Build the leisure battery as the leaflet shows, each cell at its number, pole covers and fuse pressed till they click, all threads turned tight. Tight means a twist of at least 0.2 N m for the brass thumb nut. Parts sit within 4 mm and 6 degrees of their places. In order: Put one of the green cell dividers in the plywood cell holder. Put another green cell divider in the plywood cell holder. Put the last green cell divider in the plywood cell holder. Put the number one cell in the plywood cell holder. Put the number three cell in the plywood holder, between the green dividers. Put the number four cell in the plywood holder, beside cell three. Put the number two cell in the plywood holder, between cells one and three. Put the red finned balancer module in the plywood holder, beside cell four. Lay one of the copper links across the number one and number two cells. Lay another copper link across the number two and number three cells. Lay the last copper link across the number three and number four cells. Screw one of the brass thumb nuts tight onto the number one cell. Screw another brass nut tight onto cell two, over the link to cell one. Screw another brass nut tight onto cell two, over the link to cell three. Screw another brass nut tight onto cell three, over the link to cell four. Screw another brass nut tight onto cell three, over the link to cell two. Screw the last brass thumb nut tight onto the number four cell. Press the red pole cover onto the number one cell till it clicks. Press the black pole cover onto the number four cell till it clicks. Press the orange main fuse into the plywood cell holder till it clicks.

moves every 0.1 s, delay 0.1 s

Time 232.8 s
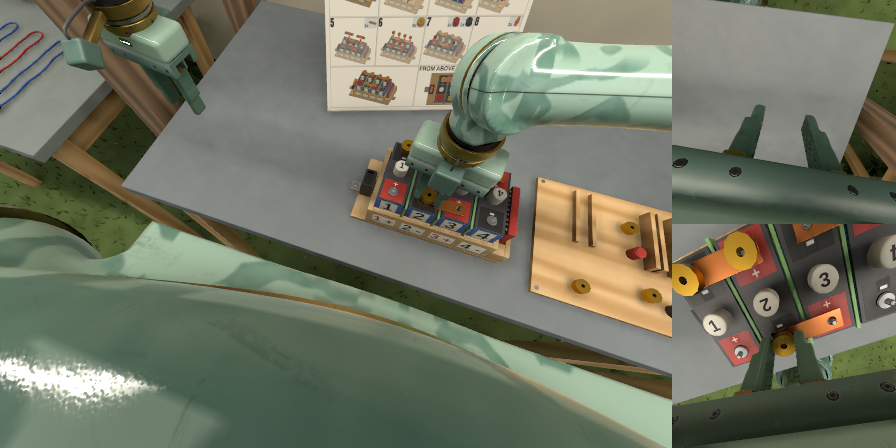C567 R540599305499600500583501444023e606530279 L438584340500600500410500544043e379533300 E519568

R500500499499556500500
R500500499499556500500
R500500499499555500500
R500500499499556500500
R500500499499556500500
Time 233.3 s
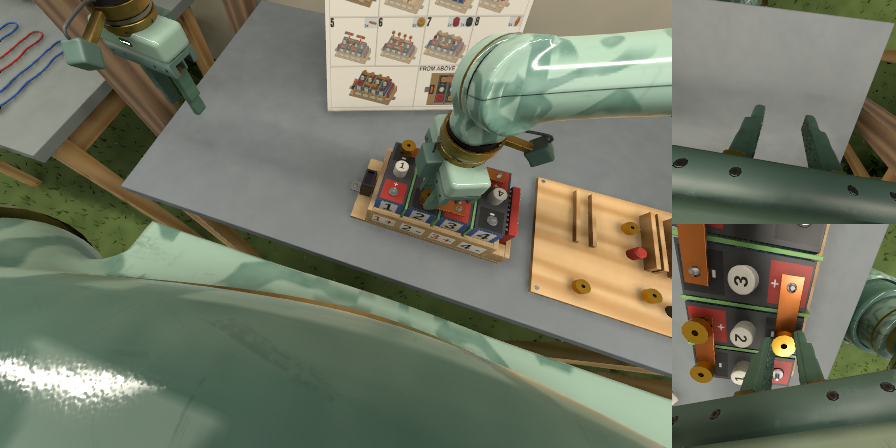C567 R539599305499600500495500400023e604522279 L438584340500600500410500544043e379533300 E519568

R500500499499555500500
R500500499499556500500e494488501
R500500499499556500500
R500500499499556500500
R500500499499556500500
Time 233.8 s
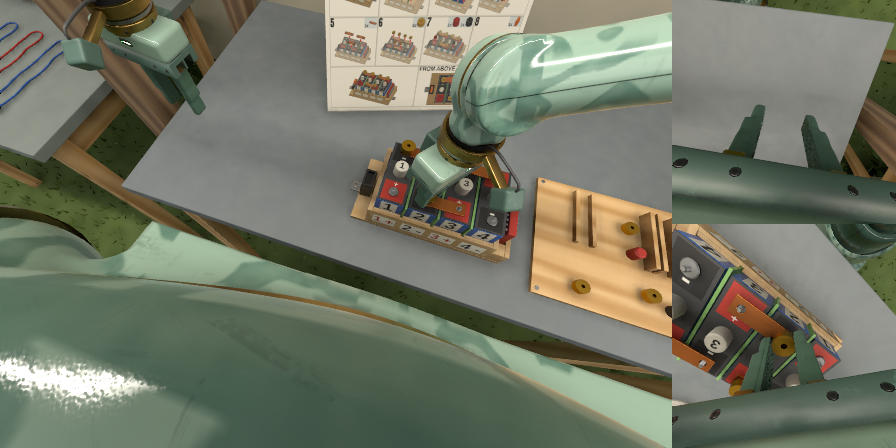C567 R539599305500600500411500454023e601513280 L438584340500600500410500544043e379533300 E519568

R500500499499556500500
R500500499500556500500
R500500499500555500500
R500500499499556500500
R500500499499556500500
